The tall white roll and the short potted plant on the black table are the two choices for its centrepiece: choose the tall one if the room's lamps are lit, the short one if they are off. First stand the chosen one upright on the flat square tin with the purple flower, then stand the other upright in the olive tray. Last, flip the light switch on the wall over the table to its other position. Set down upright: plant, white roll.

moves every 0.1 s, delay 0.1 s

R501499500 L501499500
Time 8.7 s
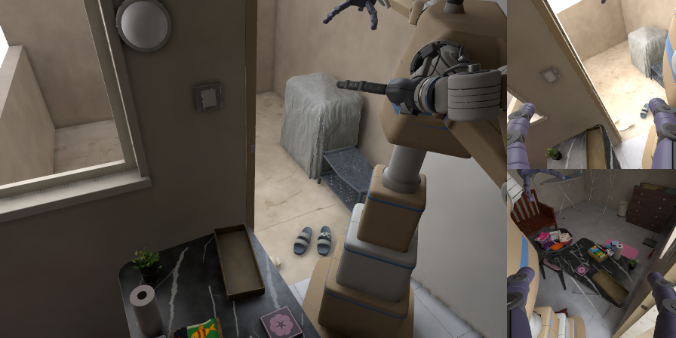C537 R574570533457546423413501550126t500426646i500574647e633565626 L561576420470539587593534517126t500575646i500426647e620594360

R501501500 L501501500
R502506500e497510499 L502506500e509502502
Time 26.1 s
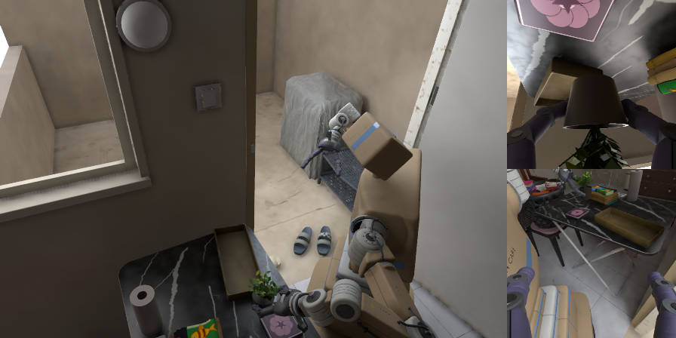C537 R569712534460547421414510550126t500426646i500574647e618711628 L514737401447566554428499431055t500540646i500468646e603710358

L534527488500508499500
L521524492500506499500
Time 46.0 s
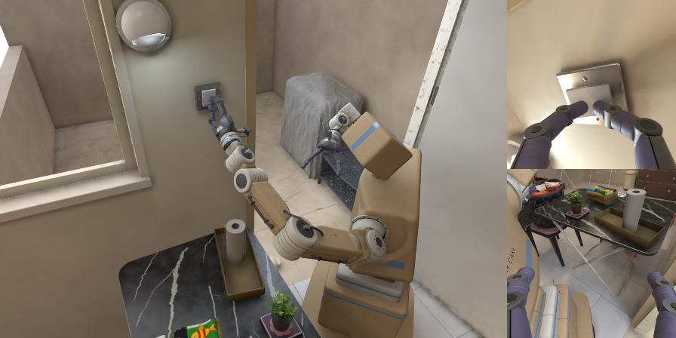C537 R569712534460547421414510550126t500426646i500574647e618711628 L467625507460464584466591523005t500510645i500488647e528672407

Lt500512504
L504500498t500522503i500491500
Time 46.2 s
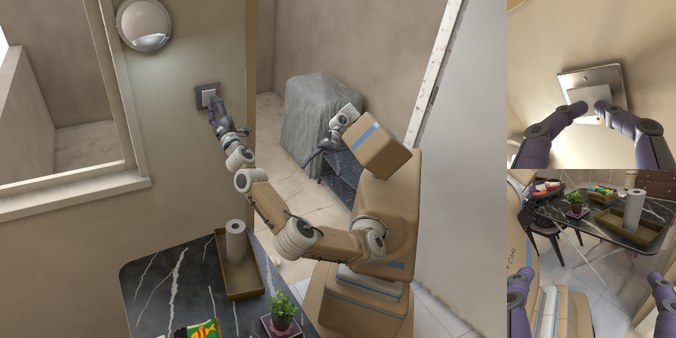C537 R569712534460547421414510550126t500426646i500574647e618711628 L467625507460464584466591523006t500511646i500488647e528672407

L510499484t500535501i500479500
L516496468t500544497i500468500
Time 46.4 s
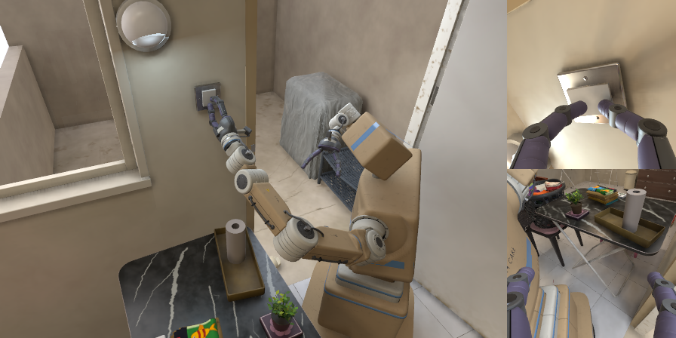C537 R569712535460547421414510550126t500426646i500574647e618711628 L468626505459464584467592523031t500529648i500482647e529672404

L520492454t500538495i500462500
L521491451t500529498i500460500
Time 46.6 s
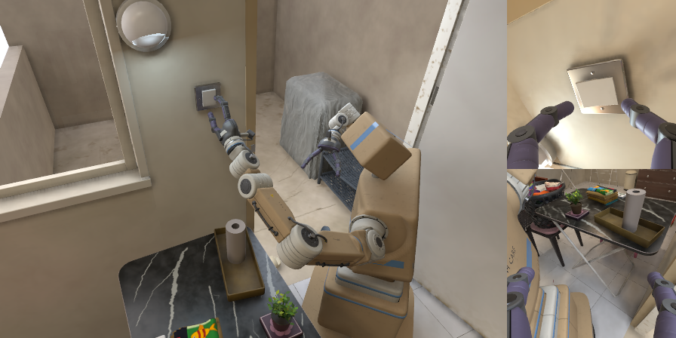C537 R569712535460547421414510550126t500426646i500574647e618711628 L472625495459464584467591523079t500556645i500460648e533673396

L518492459t500519501i500469500
L514493470t500509502i500478499
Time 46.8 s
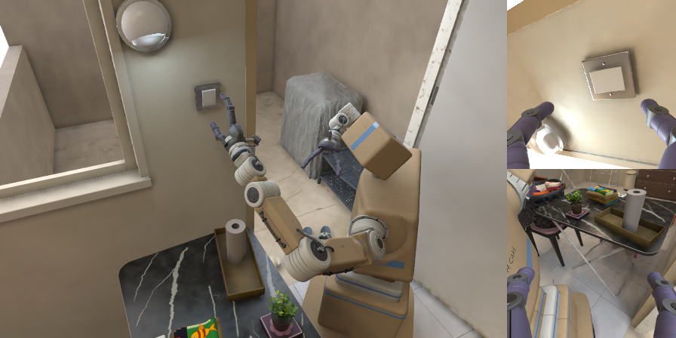C537 R570712534460547421414510550126t500426646i500574647e618711628 L476623486459464584466591523118t500571645i500437648e536675389

L508496485500501500500
Lt500501500
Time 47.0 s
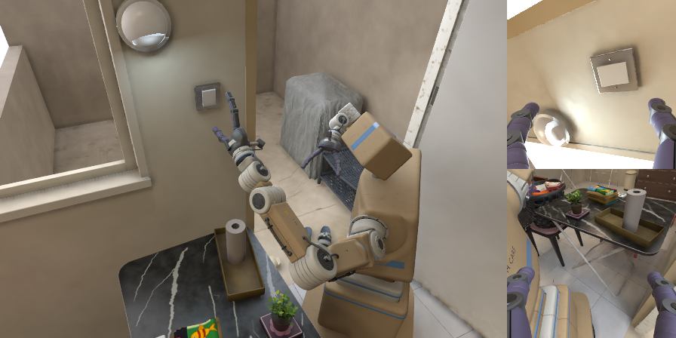C537 R569712534460547421414510550126t500426646i500574647e618711628 L477622483459464584467591523126t500574646i500427647e538676386

hold
hold
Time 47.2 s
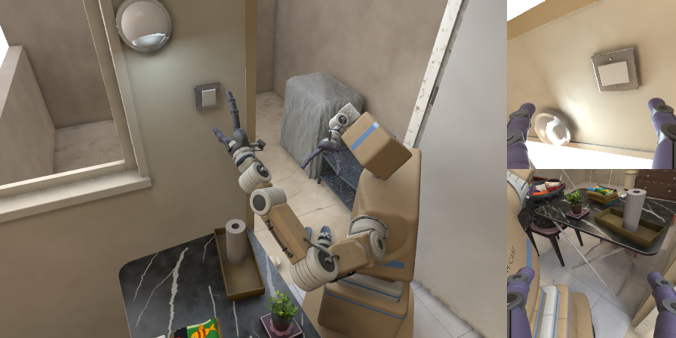C537 R569712534460547421414510550126t500426646i500574647e618711628 L477622483460464584467591523126t500575646i500426647e538676386

hold
hold
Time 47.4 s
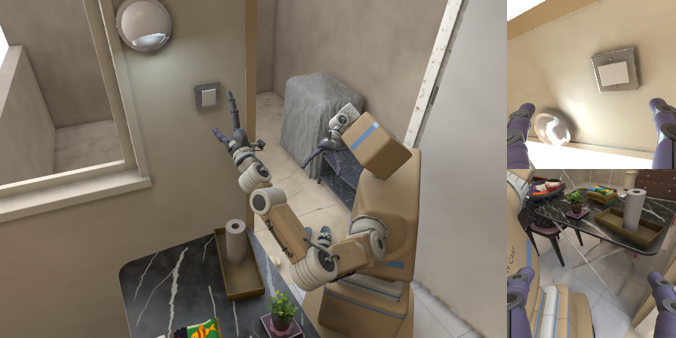C537 R569712534460547421414510550126t500426646i500574647e618711628 L477622483460464584467591523126t500575646i500426647e538676386

hold
L502498501
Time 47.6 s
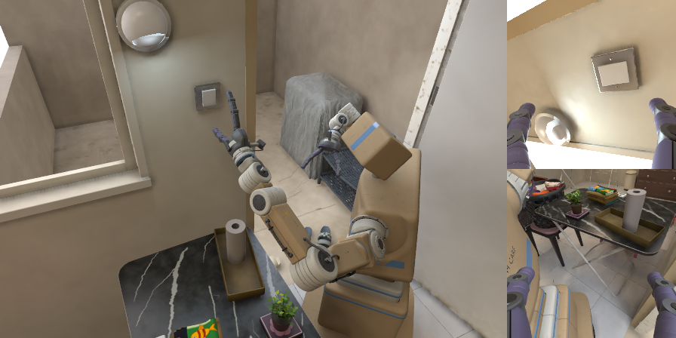C537 R569712534460547421414510550126t500426646i500574647e618711628 L477622483460464584467591523126t500575646i500426647e538676386

hold
L502498500
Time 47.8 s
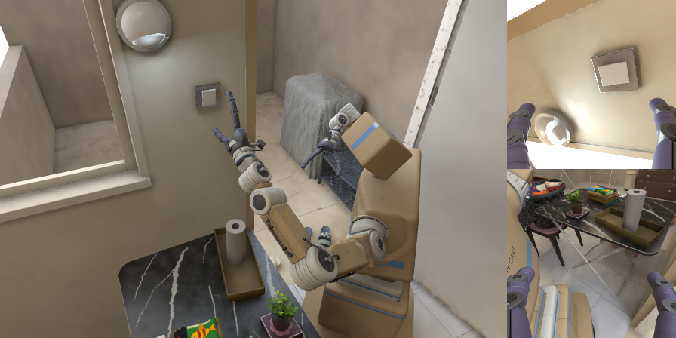C537 R569712534460547421414510550126t500426646i500574647e618711628 L477622483460464584467591523126t500575646i500426647e538676386

hold
hold
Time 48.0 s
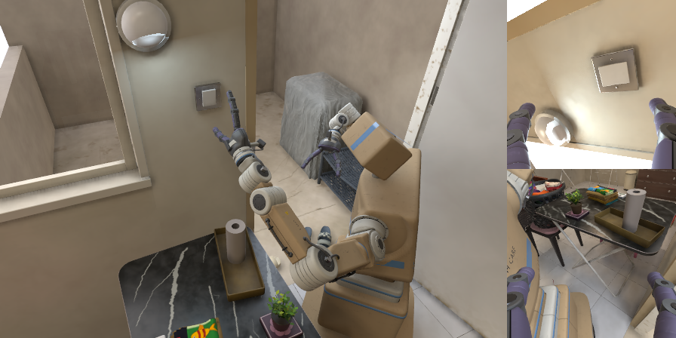C537 R569712534460547421414510550126t500426646i500574647e618711628 L477622483460464584467591523126t500575646i500426647e538676386

done
